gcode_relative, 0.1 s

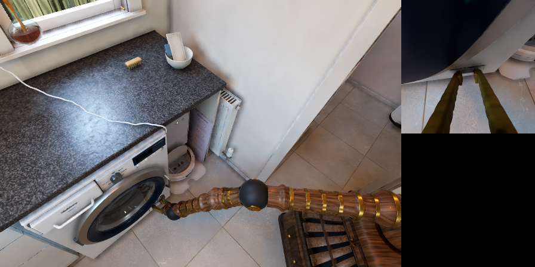R 1168 -258 127, 38 -38 -84, -71 -71 0, 40. Camera 1001 256 1712, -6 -59 -81, -100 -2 9

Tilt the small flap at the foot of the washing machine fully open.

G91 G1 X-0.4 Y0.7 Z-0.2 A0.0 B0.0 C0.0 S35.4
